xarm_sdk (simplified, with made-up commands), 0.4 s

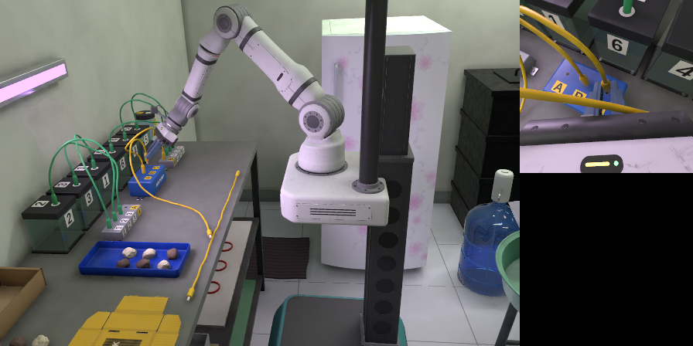R 681 -114 907, 61 37 -70, 53 -85 1, 11. Base. Camera 7 1367 1518, 17 -90 -41, -99 -16 -5
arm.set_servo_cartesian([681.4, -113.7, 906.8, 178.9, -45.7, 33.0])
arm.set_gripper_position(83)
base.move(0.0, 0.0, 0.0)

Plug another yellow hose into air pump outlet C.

arm.set_servo_cartesian([681.9, -112.6, 902.4, 179.9, -45.6, 32.2])
arm.set_gripper_position(0)
base.move(0.1, 0.0, 0.0)
